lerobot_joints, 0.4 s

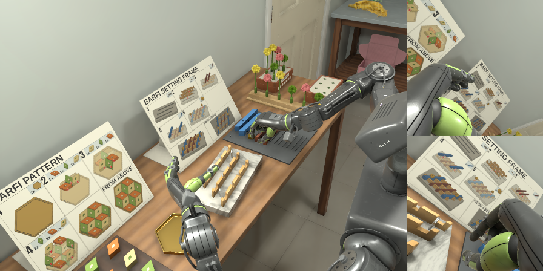R joints -43 110 44 138 33 -64 89, 471 -273 108, 44 -6 -90, 89 -7 45, 6, tips 15 32 124, 15 62 126, 7 43 74, -10 40 66, -21 39 59. L joints 40 34 -2 120 76 -58 90, 482 131 293, 8 -99 11, -99 -7 9, 96, tips 15 12 123, 21 -106 124, 4 -106 125, -13 -107 122, -28 -104 102. Torso joints 274. Base. Camera 68 756 932, 42 -69 -59, -88 -48 -7
{"right_j1.pos": -43.1, "right_j2.pos": 110.3, "right_j3.pos": 44.0, "right_j4.pos": 138.2, "right_j5.pos": 33.3, "right_j6.pos": -64.4, "right_j7.pos": 89.1, "right_grip.pos": 7, "right_thumb_x.pos": 15.2, "right_thumb_y.pos": 31.5, "right_thumb_z.pos": 124.4, "right_index_x.pos": 15.5, "right_index_y.pos": 62.2, "right_index_z.pos": 125.7, "right_middle_x.pos": 6.6, "right_middle_y.pos": 43.4, "right_middle_z.pos": 74.0, "right_ring_x.pos": -10.1, "right_ring_y.pos": 40.4, "right_ring_z.pos": 65.7, "right_little_x.pos": -21.2, "right_little_y.pos": 38.7, "right_little_z.pos": 59.2, "left_j1.pos": 39.5, "left_j2.pos": 33.8, "left_j3.pos": -2.0, "left_j4.pos": 120.0, "left_j5.pos": 76.4, "left_j6.pos": -58.3, "left_j7.pos": 90.4, "left_grip.pos": 100, "left_thumb_x.pos": 15.0, "left_thumb_y.pos": 12.0, "left_thumb_z.pos": 123.1, "left_index_x.pos": 21.1, "left_index_y.pos": -105.6, "left_index_z.pos": 124.2, "left_middle_x.pos": 4.0, "left_middle_y.pos": -106.2, "left_middle_z.pos": 125.3, "left_ring_x.pos": -12.6, "left_ring_y.pos": -106.9, "left_ring_z.pos": 121.5, "left_little_x.pos": -28.1, "left_little_y.pos": -104.4, "left_little_z.pos": 102.2, "t1.pos": 274.2, "forward.pos": 0.0, "left.pos": 0.0, "turn_left.pos": 0.0}

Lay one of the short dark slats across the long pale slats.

{"right_j1.pos": -37.4, "right_j2.pos": 102.1, "right_j3.pos": 40.9, "right_j4.pos": 134.7, "right_j5.pos": 39.8, "right_j6.pos": -61.7, "right_j7.pos": 75.4, "right_grip.pos": 7, "right_thumb_x.pos": 15.2, "right_thumb_y.pos": 31.6, "right_thumb_z.pos": 124.4, "right_index_x.pos": 15.4, "right_index_y.pos": 62.0, "right_index_z.pos": 125.6, "right_middle_x.pos": 6.6, "right_middle_y.pos": 43.4, "right_middle_z.pos": 74.1, "right_ring_x.pos": -10.1, "right_ring_y.pos": 40.4, "right_ring_z.pos": 65.0, "right_little_x.pos": -20.9, "right_little_y.pos": 38.8, "right_little_z.pos": 59.3, "left_j1.pos": 39.6, "left_j2.pos": 33.8, "left_j3.pos": -2.1, "left_j4.pos": 120.0, "left_j5.pos": 76.3, "left_j6.pos": -58.3, "left_j7.pos": 90.5, "left_grip.pos": 100, "left_thumb_x.pos": 15.0, "left_thumb_y.pos": 11.9, "left_thumb_z.pos": 123.1, "left_index_x.pos": 21.1, "left_index_y.pos": -105.6, "left_index_z.pos": 124.2, "left_middle_x.pos": 4.0, "left_middle_y.pos": -106.2, "left_middle_z.pos": 125.3, "left_ring_x.pos": -12.6, "left_ring_y.pos": -106.9, "left_ring_z.pos": 121.5, "left_little_x.pos": -28.1, "left_little_y.pos": -104.4, "left_little_z.pos": 102.2, "t1.pos": 274.2, "forward.pos": 0.0, "left.pos": 0.0, "turn_left.pos": 0.0}
